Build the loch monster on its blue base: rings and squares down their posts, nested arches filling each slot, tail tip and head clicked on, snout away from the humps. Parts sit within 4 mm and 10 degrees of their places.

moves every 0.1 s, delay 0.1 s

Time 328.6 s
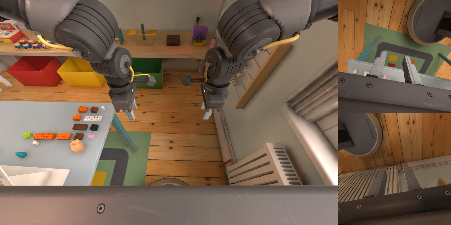C555 R529599317500600500499500600036e585505310 L461599316500600500500500400036e404505310 E500555

B424499503
B423500501
B424500500
B425500502
B426500503
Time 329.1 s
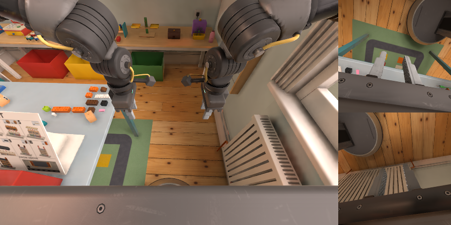C555 R529599317500600500499500600036e585505311 L461599316500600500500500400036e404505310 E500555

B428500502
B428500503
B431500502
B433500503
B434500502
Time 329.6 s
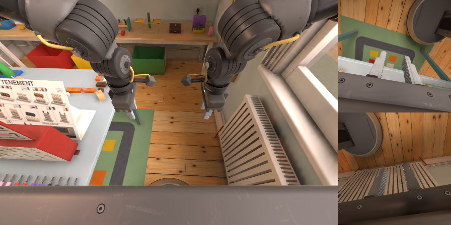C555 R529599317500600500499500600036e585505315 L461599317500600500500500400036e404505314 E500555

B437500503
B440500503
B442500503
B445500502
B449500502
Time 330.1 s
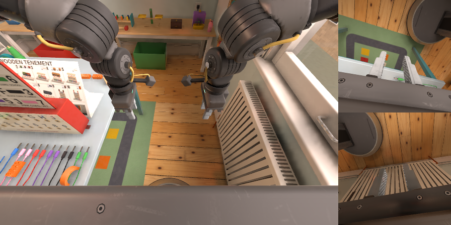C555 R529599317500600500499500600036e585505312 L461599316500600500500500400036e404505311 E500555

B452500502
B454500502
B457500502
B460500502
B465500501
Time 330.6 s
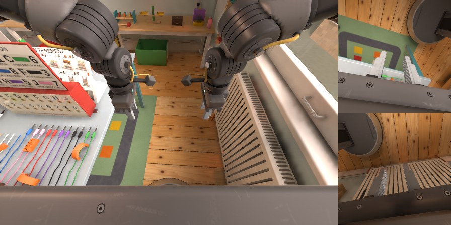C555 R529599317500600500499500600036e585505315 L461599316500600500500500400036e404505314 E500555

B468500501
B472500501
B476500501
B480500501
B483500501
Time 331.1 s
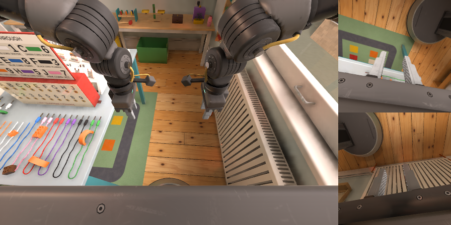C555 R529599317500600500499500600036e585505314 L461599316500600500500500400036e404505313 E500555

B487500501
B492500501
B496500501
B498500503
B499500511
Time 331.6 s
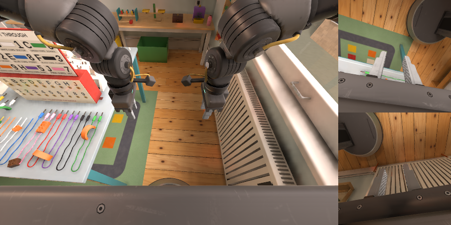C555 R529599317500600500499500600036e585505315 L461599317500600500500500400036e404505314 E500555

B500500522
B499500534
R498500500 L498500500 B498500544
R498500500 L498500499 B498500554
B498500562
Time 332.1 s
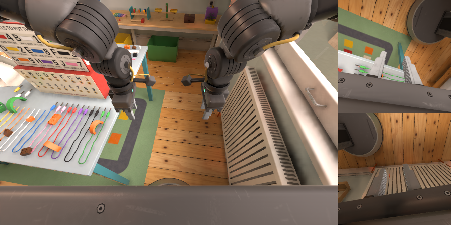C555 R529599317500600500499500600036e585505315 L461599316500600500500500400036e404505314 E500555

B498500569
L499500500 B498500574
R499499500 B497500577
B497500581
B497500581
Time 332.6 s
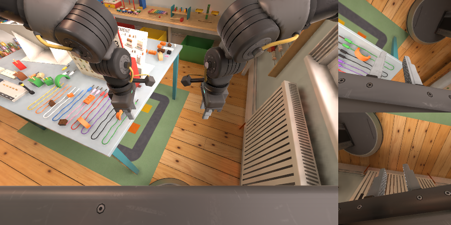C555 R528599317500600500499500600036e582505317 L460599316500600500500500400036e401505311 E500555

B497500579
B497500576
B498500570
B498500563
B498500556
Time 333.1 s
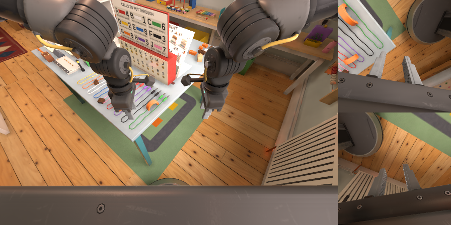C555 R528599317500600500499500600036e582505317 L460599316500600500500500400036e401505311 E500555

B498500547
R501500499 B499500538
L501500500 B499500526
L502500500 B499500515
R502500500
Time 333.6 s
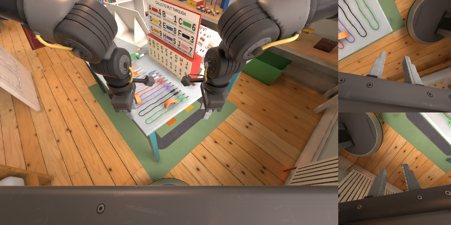C555 R529599317500600500499500600036e584505315 L460599316501600500500500400036e403505313 E500555

L502499500
hold
hold
hold
L497506514500487500507
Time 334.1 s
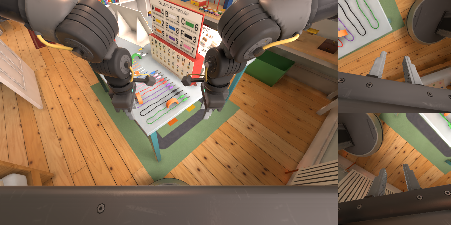C555 R529599317500600500499500600036e585505315 L461599316500600500500500400036e404505314 E500555

L494513529500474500500
L491520544500462500500
L489523550500456500500
L488524554500452500500
L488524554501452500500e505525511
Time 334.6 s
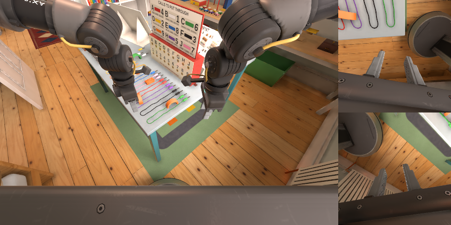C555 R529599317500600500499500600036e585505315 L458605329500600500539499408043e403513317 E500555

L489524554501452501500e509524511
L489524555501451501500e514526512
L489524554501451500500e516528512
L488525554501451500500
L489524551501452500500
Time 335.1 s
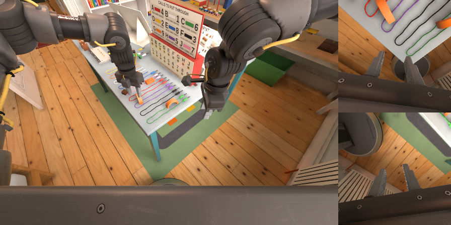C555 R529599317500600500499500600036e585505315 L452617357500600499595500468043e408526323 E500555

L490523546501454501500
L494523535501467501500
L496522523501482500500
L498514512501493500500
hold
